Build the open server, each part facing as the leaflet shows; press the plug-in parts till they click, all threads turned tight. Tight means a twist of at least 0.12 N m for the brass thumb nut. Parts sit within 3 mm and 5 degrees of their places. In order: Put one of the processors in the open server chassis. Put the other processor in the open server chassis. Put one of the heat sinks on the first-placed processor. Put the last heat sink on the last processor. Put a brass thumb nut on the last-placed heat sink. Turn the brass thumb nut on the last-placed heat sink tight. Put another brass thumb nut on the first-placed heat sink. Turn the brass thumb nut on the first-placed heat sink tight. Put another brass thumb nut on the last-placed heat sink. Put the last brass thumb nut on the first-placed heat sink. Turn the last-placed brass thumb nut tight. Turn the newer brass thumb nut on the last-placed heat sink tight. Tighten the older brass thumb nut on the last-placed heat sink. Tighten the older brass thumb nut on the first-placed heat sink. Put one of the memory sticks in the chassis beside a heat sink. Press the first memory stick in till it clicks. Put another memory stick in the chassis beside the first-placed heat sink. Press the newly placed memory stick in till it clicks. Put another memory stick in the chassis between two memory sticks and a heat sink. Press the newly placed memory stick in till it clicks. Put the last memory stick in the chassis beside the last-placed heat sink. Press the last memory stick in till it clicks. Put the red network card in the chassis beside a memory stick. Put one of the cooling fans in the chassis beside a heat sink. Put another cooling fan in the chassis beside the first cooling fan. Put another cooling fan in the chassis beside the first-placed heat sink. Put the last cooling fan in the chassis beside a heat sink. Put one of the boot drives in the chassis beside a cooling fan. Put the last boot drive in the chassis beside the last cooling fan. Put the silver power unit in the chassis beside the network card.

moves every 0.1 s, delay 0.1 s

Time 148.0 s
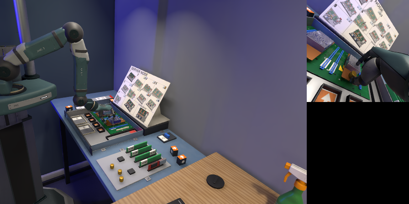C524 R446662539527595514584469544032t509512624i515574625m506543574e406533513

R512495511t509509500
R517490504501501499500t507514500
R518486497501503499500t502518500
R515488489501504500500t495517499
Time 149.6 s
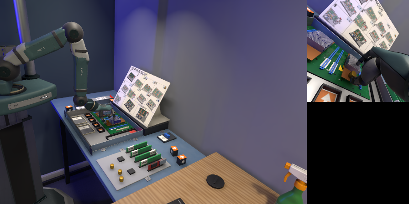C524 R446662539527595514584470544032t508512624i515574625m506543574e406533513

R512494511t509509500
R517490504501501499500t508514500
R519487497501503499500t503518499
R516488489501504499500t496518499
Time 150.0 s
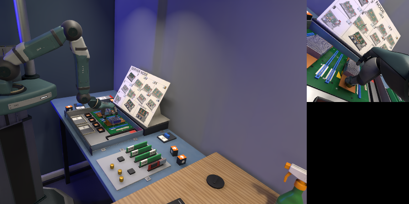C524 R452659541527595514585470543027t524517625i515574625m506543574e405530512

R510492484500504500500t494511499
R503499484500503500500t496499500
R498504486500503500500t497494500
R493507487t497494500
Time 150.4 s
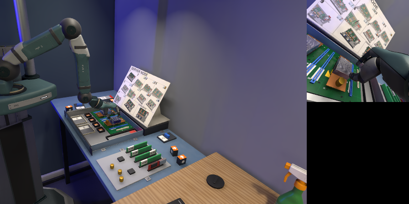C524 R453658533528595513587469538022t516522624i515574625m506543574e406529508

R490508490
R488509497500499500500t499498500
R488509505500498500500
R490507511500496500500
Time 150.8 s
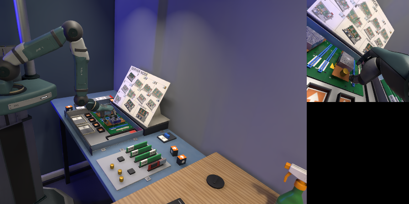C524 R448662533528595513587469540024t515519624i515574625m506543574e407532509

R492505515500496500500
R496501517500496500500
R500499518500496500500
R506497515t507504501
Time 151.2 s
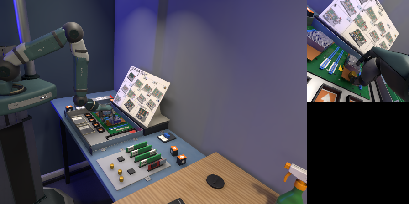C524 R447662539527595514584470544032t508512624i515575625m506543574e406533513

R512495511t509509501
R516491504501501499500t509515500
R518487497501503499500t504520499
R516488490501504499500t496520499
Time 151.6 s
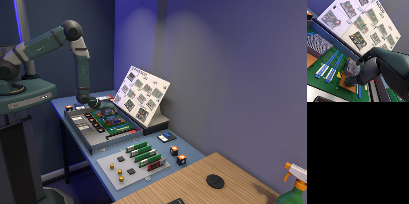C524 R451659540527595514585470543027t525517625i515575625m506543575e405530512

R511492484500504500500t492511499
R503498484500503500500t496498500
R498503485500503500500t497494500
R493507487t498493500
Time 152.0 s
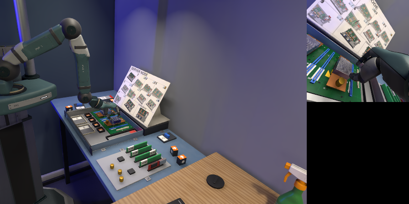C524 R454658534528595513587469538021t516523624i515575625m506543575e406529508

R490509491
R488509497500499500500
R488508504500498500500
R490507511500496500500
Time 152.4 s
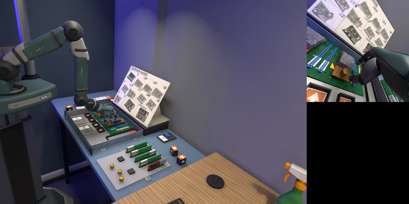C524 R449661533528595513587469539025t515519624i515575625m506543575e407532509

R492505515500496500500
R496502517500496500500
R500499518500496500500
R506497515t507504501
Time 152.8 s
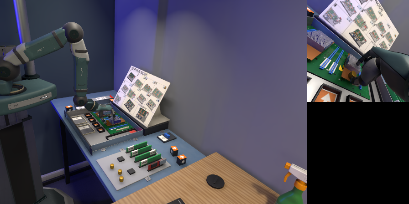C524 R447662539527595514584470544032t509512624i515575625m506543575e406533513

R512495511t509509501
R516491504501501499500t507515500
R518487497501503499500t502519499
R516488489501504499500t496518499
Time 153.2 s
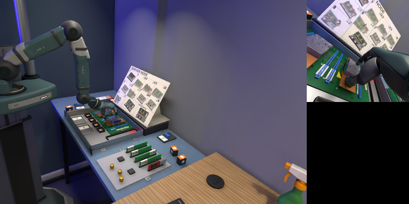C524 R452659541527595514585469543026t523518625i515575625m506543575e405530512

R510492484500504500500t493508499
R503497484500503500500t496498500
R498501485500503500500t497494500
R494506487
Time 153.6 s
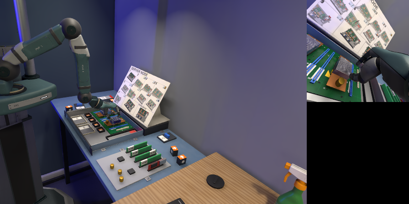C524 R453657533528595513587469538022t516522624i515575625m506543575e406529508

R490510491t499497500
R488511498500499500500
R488510505500498500500
R489507510500497500500
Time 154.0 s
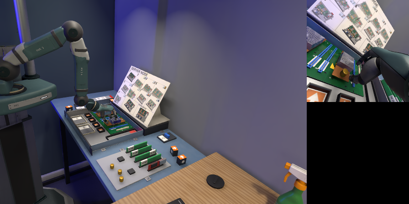C524 R448662533528595513587469540024t515520624i515575625m506543575e407532510

R491505514500496500500
R496502517500496500500
R500499519500496500500
R506497516t507503501
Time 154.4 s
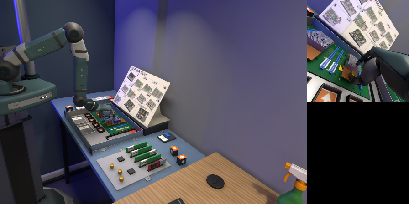C524 R446662539527595514584469544032t508512624i515575625m506543575e406533513

R512495511t510508501
R517489504501501499500t509514500
R519484497501503499500t504519499
R516484489500504499500t496519498
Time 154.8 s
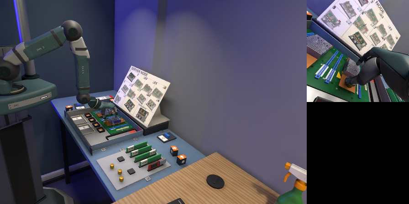C524 R452658541527595514585469543027t523517625i515575625m506543575e405530512

R510489485500504500500t494509499
R504495490t496498500
R502498497t497494501
hold
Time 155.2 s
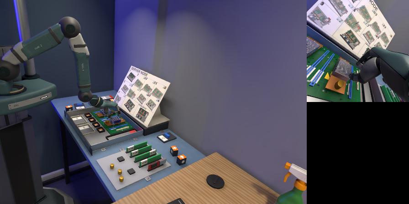C524 R454655536528595513586469540022t516522624i515575625m506543575e404527509

hold
hold
hold
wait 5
R498503494500501500500
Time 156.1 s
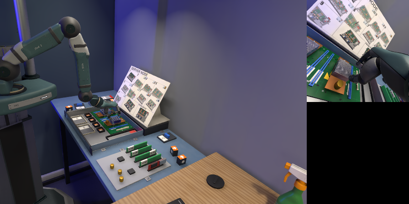C524 R454655536528595513586469540024t516520624i515575625m506543575e404527509

R496507488500502500500
R492510488
R489512491
R487512498500499500500
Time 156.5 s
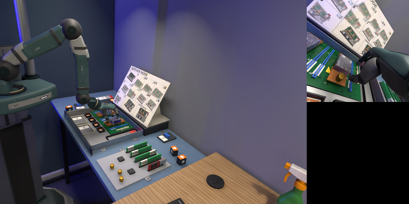C524 R450660532528595512587469538024t516520624i515575625m506543575e407530508

R488509505500498500500
R490507510500497500500
R492505514500496500500
R496502517500496500500
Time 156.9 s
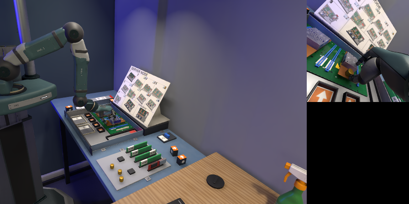C524 R447662536528595513585469542025t512519624i515575625m506543575e407533512

R500499519500496500500
R505497516t509502500
R510495512t515506501
R514489505501502500500t520512501
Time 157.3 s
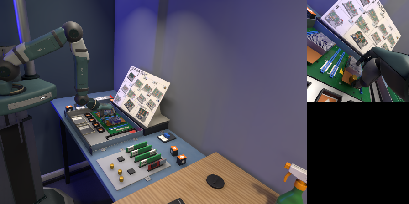C524 R448662540527595513584470546038t500506623i515575625m506543575e405532514

R517482499502503499500t523518501
R517482492502504499500t524525500
R516485488501505499500t522531499
R510496485501505500500t518532497
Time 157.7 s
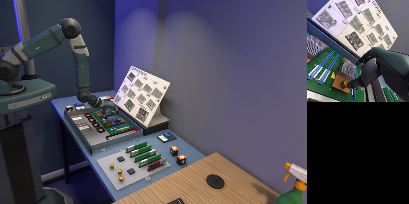C524 R453656538528595513585469542029t520515625i515575625m506543575e404528510

R502506483501504500500t503514498
R494510484500503500500t491495501
R490511489t489489502
R488511497500499500500
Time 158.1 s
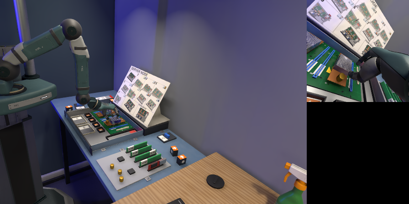C524 R451659532528595512587469538020t519524624i515575625m506543575e407530508

R488510504500498500500
R489507510500497500500
R492505514500496500500t499499500
R496502517500496500500
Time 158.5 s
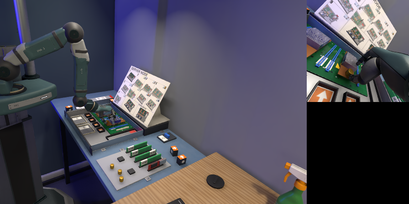C524 R447663536528595514585469542025t513519624i515575625m506543575e407533512

R500499519500496500500
R506497516t508503501
R511495511t512508501
R516489505501502500500t515514501
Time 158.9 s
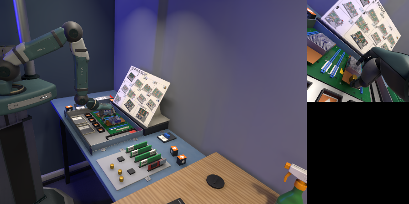C524 R448661540527595514584470545039t507504624i515575625m506543575e405532514

R519484499501503499500t515521500
R518483493501504499500t512528499
R516486488501505498500t505534498
R510497485501504499500t499533497
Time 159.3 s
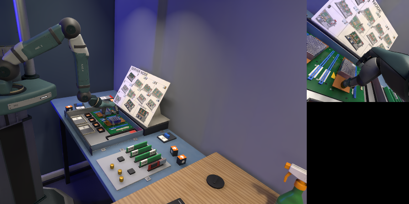C524 R453656537528595513586469541026t523517625i515574625m506543575e404527510

R501506484500503500500t495508499
R493509486500502500500t494493501
R489511490t494490502
R488512497500499500500t497493501
